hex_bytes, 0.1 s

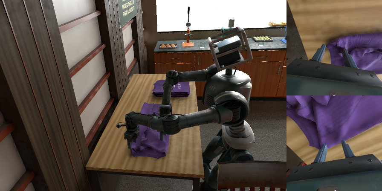R 62 921 1175, -7 99 7, 43 -3 90, 47. L -138 927 1124, -7 100 7, 46 -3 89, 56. Base. Camera 1811, -3 46 89, 100 7 0

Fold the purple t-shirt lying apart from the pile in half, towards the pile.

7B67468147F981573292D8168018197F281272A7E2800800800
